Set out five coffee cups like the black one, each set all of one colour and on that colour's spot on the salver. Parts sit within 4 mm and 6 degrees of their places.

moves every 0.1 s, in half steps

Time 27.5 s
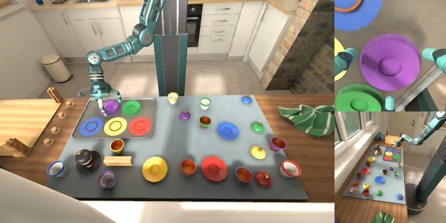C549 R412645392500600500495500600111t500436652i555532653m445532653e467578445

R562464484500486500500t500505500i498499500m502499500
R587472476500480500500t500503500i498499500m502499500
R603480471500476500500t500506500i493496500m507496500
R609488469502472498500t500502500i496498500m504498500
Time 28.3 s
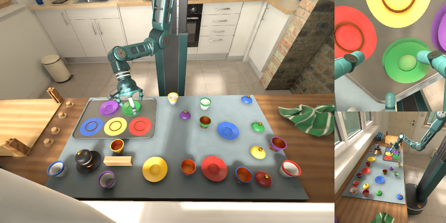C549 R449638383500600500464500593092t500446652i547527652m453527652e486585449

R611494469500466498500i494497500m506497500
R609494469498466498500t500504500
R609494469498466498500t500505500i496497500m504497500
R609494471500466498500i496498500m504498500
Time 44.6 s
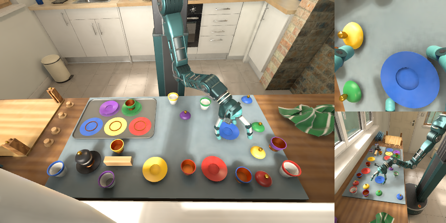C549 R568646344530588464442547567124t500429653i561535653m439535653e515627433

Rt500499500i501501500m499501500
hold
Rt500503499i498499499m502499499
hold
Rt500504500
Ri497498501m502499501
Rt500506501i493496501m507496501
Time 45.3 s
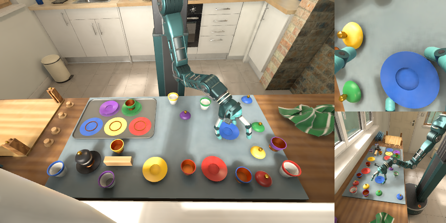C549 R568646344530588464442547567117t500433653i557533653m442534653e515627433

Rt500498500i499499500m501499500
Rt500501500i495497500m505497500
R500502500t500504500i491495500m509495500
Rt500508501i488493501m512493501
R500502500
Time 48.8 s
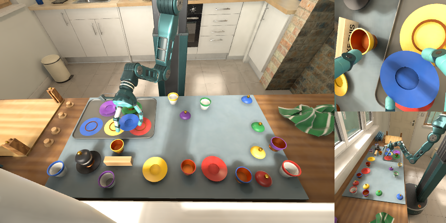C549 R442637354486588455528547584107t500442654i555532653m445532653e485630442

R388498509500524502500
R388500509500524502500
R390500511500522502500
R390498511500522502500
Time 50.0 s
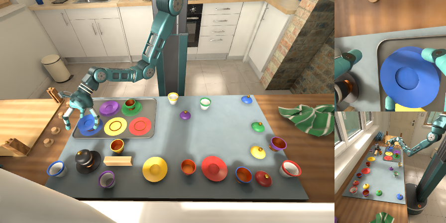C549 R391640357472588463553547571107t500442654i555532653m445532653e463619433

R502498500
hold
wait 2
R500506500
R500514498
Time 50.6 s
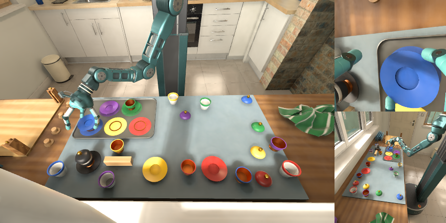C549 R392640357472588463553547571107t500442654i555532653m445532653e463619433

R500520500
R502520500
R500518500
R500514500
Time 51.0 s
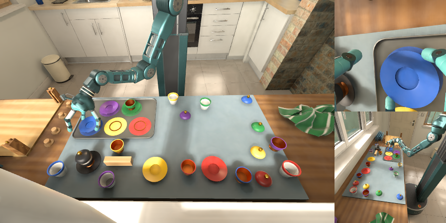C549 R392644357472588463553547571107t500442654i555532653m445532653e464620434

R500510500
R500506500i489494500
Rt500497500i493496501m507496501
Rt500491499i501501500m499501500
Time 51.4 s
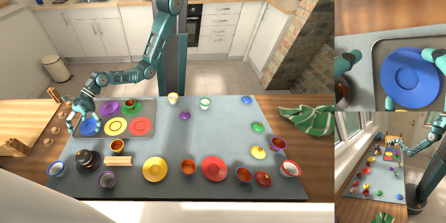C549 R392645357472588463553547571107t500441654i555531653m445532653e464620434

Rt500488499i507504500m494503500
Rt500490499i508504499m493504499
Ri507504499
Ri503502499
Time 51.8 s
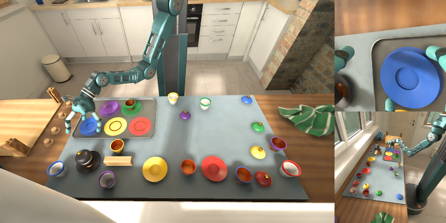C549 R392645357472588463553547571125t500429653i562536653m438536653e464620434

Rt500499500i501500500m499500500
hold
hold
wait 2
R504482500
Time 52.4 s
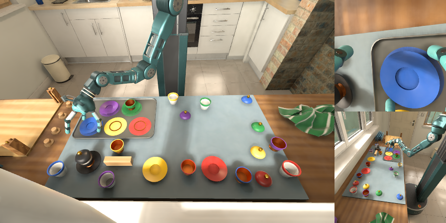C549 R392645357472588463553547571127t500428653i562536652m438536653e464620434

R510464498
R530456487500494500500
R553464479500490500500t500503500i498499500m502499500
R577474470498484500500i496498501m503498501
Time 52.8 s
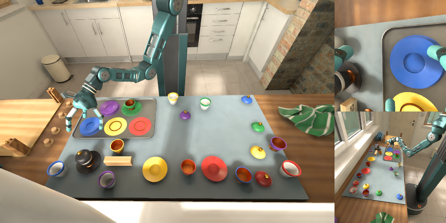C549 R399637354473588461550547573125t500430653i562536652m438536653e466620433

R595482463498482500500t500507501i492495502m508495502
R603488461498480500500t500504500i497498500m503498500
R603494459500478500500t500505500i498499499m505497499
R601496459500478500500t500500499i499499499m501499499
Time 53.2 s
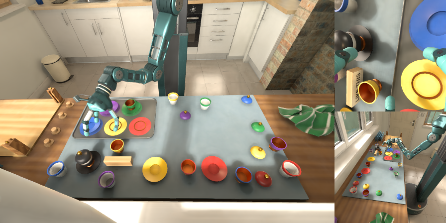C549 R420635347479588457538548579113t500436653i557533653m444532653e473623432

R603496459498478500500t500503499i497498499m503499499
R603496461498478500500t500507500i496498500m504498500
R603498461498476500500t500505500i494497500
R603498459498476500500t500508500m504497500
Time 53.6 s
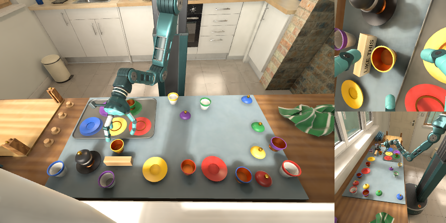C549 R442634339486587453525549583103t500441652i552530652m448530653e481625431

R603496459498476500500t500503500i494496500m506496500
R603496459498478500500t500507500m504498500
R603498461498478500500t500507500i494497500m506497500
R603498461498476500500t500507500
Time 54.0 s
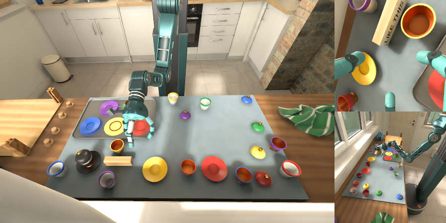C549 R464634331493587450511550586089t500449652i547527652m453527653e487626429

R601496459496476498500i496497500m504498500
R601496459496478498500t500503500i496497500m504498500
R601496459498478498500i497498500
R603496459498478500500t500506499i493496499m508496499
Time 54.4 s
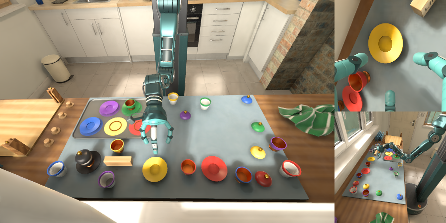C549 R485633322501586448498552586081t500452652i542524652m457525652e492624425

R603496459496478500500t500501500i499499500m501499500
R603496461496478500500t500499500m501500500
R603496461498480498500
R603496461498480498500
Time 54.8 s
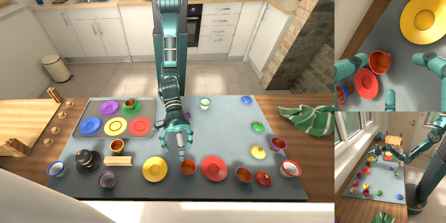C549 R506632315509585448485553584078t500453652i541524652m459523652e499622420

R603496459498480498500
R601496459498482498500
R601496459498482500500
R601496459498482500500
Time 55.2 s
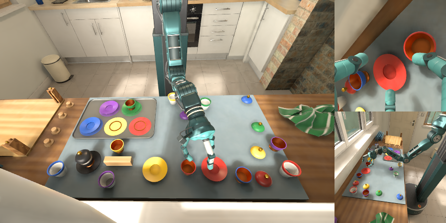C549 R528632306516584449474554580078t500452652i541524652m459523652e506616413

R603496461496484498500
R601498461498484498500
R601498461498484498500
R597498461498486498500
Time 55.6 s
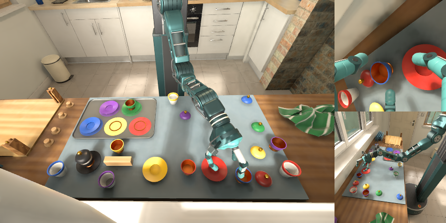C549 R549631299523583450466555576078t500452652i541524652m459523652e514607405

R591502466498488500500
R571506472498490500500
R549510481
R524508489500496498500
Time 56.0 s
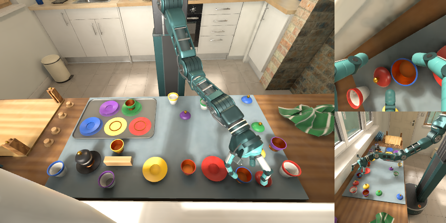C549 R563633294525583451462556574078t500452652i541524652m459523652e521597398

hold
hold
hold
R498510500
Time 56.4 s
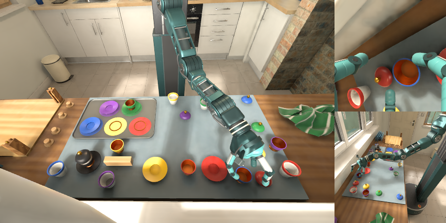C549 R563633293526583451461556573078t500452652i541524652m459523652e522596398

R498522500
R498532500
R500536500
R500532500
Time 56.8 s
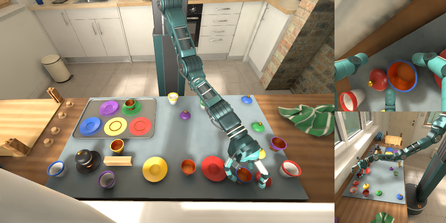C549 R563638293527583451461556573078t500452652i541524652m459523652e521596397

R500526500t500502500i498499500m502499500
R500516500t500503500i496498500m504498500
R500510500t500506500i492495499m508495499
Rt500501500i499499500m501499500
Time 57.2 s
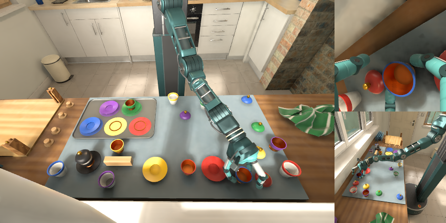C549 R563642293526583451461556573068t500456652i536521652m464521652e522595397

hold
hold
Rt500501500i499500500m501500500
Rt500505500i494496499m506496499
Rt500502500i498499500m502499500
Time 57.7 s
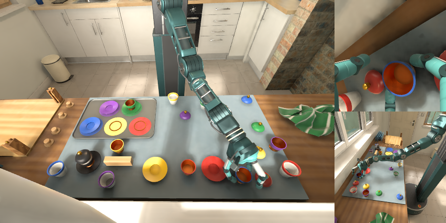C549 R563642293526583451461556573069t500457652i537521652m464521652e522595397

Ri499499500
Rt500504499i495497499m505497499
Rt500509499i489494498m511494498
Rt500511498i487493497m513492497
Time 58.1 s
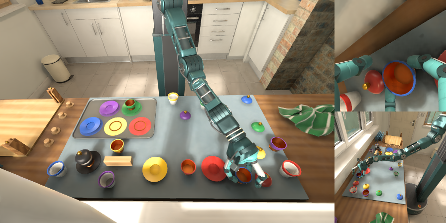C549 R563643293526583451461556573060t500461652i533519652m467519652e522595397

Rt500499501i501501501m498501501
Rt500497501i500500501m500500501
R500500500t500500501i496497499m504497499
R500502500t500507499i490494497m510494497
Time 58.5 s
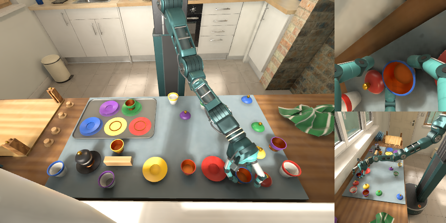C549 R563643293526583451461556573060t500463652i534519653m466519653e522595397

R500504500t500510498i486492496m514492496
hold
Rt500495501i498499500m502499500
Ri498499501
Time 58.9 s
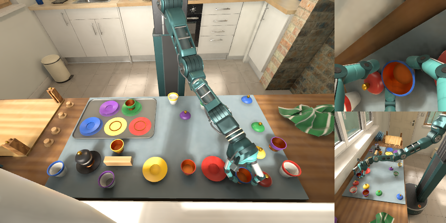C549 R563643293526583451461556573052t500471651i532519652m468519652e522595397

Rt500493502
Ri497498500m503498500
R498490500
R496468502i496498499m504498500
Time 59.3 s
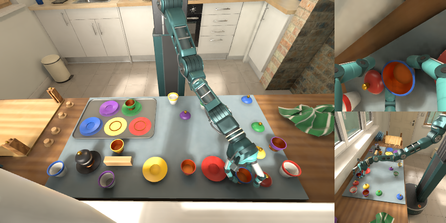C549 R563642293526583451461556573058t500464652i533519653m467519653e522595397

R484448506498502500500i495497499
R460438517498506500500m505497499
R433446528500510500500
R413460536500512500500i494497499
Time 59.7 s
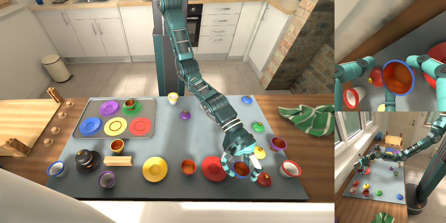C549 R556632296524583449464556574058t500464652i533519653m467519653e518603402

R401476541500514500500m506497499
R397488543500514500500i494496498
R397494543502516500500m506496498
R399498543502516500500i493496498m507496498
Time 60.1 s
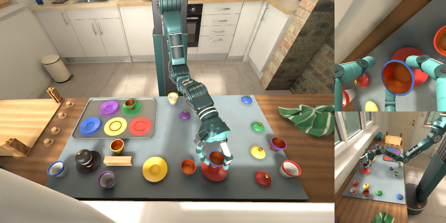C549 R535628305519583447472556578057t500464652i532519653m467519653e509613410

R397500541500516502500
R397500541500518502500i493496498m507496498
R397500541500518500500m508496498
R399500543500518500500i492496498
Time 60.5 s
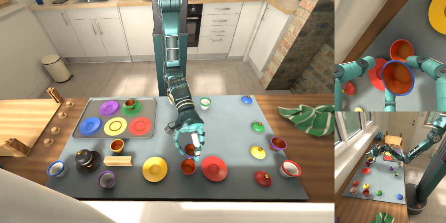C549 R513628313513583445482556581057t500464652i532519653m468519653e501620418

R397500543500520500500
R399500543502520500500m508495498
R399500543502520500500i492495497m509495497
R399500543500522502500
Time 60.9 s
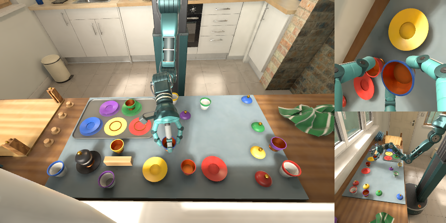C549 R492628321505583444493556583057t500464652i532519653m468519653e495624425

R399500543500522502500i491495497
R397500543500522500500m509495497
R397500541500522500500
R399500541502524500500i490494497
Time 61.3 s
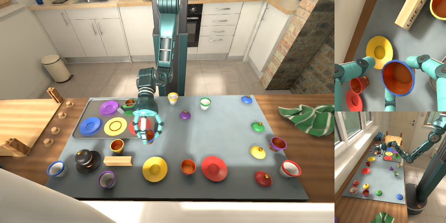C549 R473628329497583444505556582057t500464652i532519652m468518652e489626430

R399500543502524502500m510494498
R399500543500524502500
R397500543500524502500
R397498541500524500500i489494497m510494497
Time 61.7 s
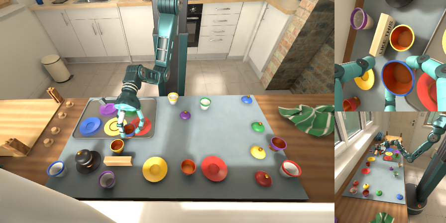C549 R452629337488583445518556581057t500464652i532519652m468518653e484627434

R397498541500524500500
R399500543500522500500m511494497
R399500543500522502500i489493498
R399500543500524502500
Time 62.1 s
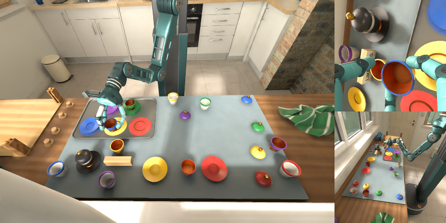C549 R430628346480583448531556577057t500464652i532519652m468518653e478626435

R399500541500524500500i488493497
R399504541502522500500
R401508541502520500500m511493496
R407512539500520502500i487493496
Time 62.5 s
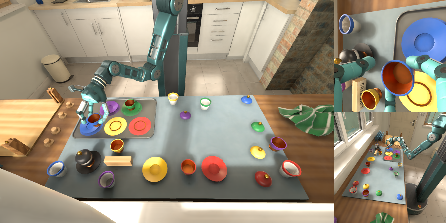C549 R406629355471583453544556570056t500464652i532518653m468518653e471624436

R423520534500516502500m512493496
R447524523500512502500
R470522513
R490512504500502500500i487492496
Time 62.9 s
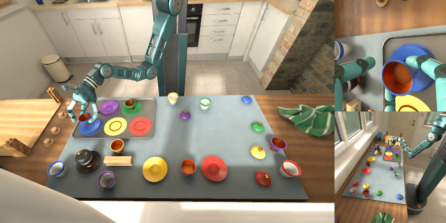C549 R394634360466583455550556566056t500464652i532518653m468518652e467623437

hold
Ri486492496
Rm513493496
R500504500
R502512500i486492495
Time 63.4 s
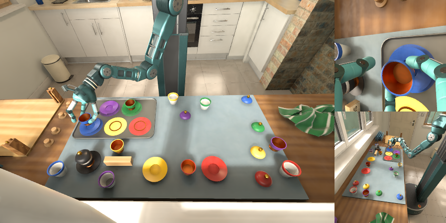C549 R394634360466583455550556566056t500464652i532518653m468518652e467623438

R502520500
R502522500
R500520500i486492495
R500518500m514492496
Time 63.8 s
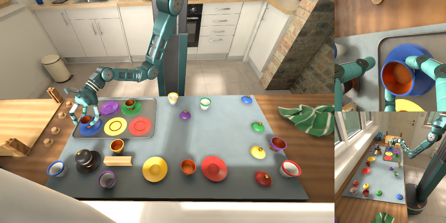C549 R394639360466583455550556566056t500464652i532518653m468518652e468624439

R500514500i485492495
R500508500
Rt500494500i491495496m509495497
Rt500491500i495497497m505497497
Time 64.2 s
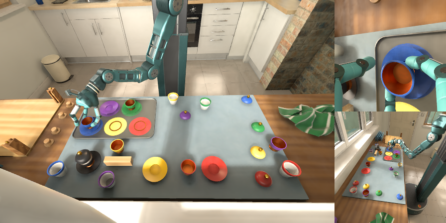C549 R394641360466583455550556566057t500464653i532518652m468519653e469624439

R502500500i496498497m504498497
Ri497499498m503498498
Ri498499499m502499499
Ri500500499m501500499
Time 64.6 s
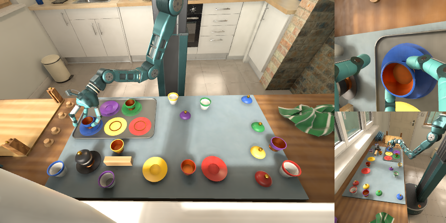C549 R394641360466583455550556566064t500456652i533519651m467519651e469625439

Ri501500500m499500500
Ri501501500m499501500
Ri502501501m498501500
Ri503501501m497502500
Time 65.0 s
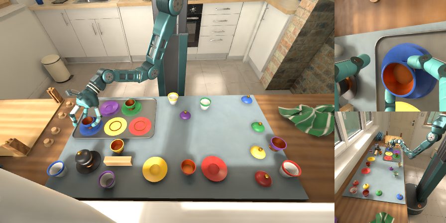C549 R394641360466583455550556566066t500456652i534520651m466520651e469625439

Ri503502501m496502501
Ri503502501
Ri503502501
Rm499501501
hold
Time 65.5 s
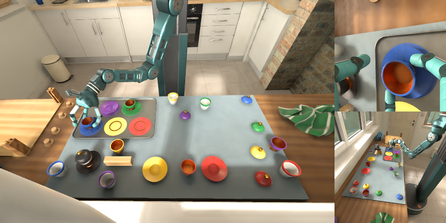C549 R394641360466583455550556566072t500456652i538522653m462522652e469624439

R500488500
R500468500
R510450496500498500500
R528446489500494500500
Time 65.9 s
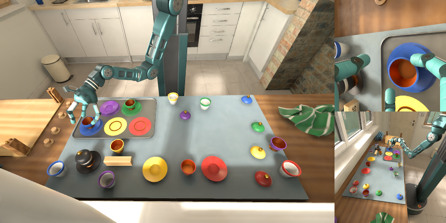C549 R395634360467583455549556567073t500456652i539522653m461522653e468624438

R553452479500486500500t500496500i504502500m496502500
R579466466502478500500
R597480459502474500500t500495500i504502500m496502500
R603490457502470498500t500494500i505503500m495503500
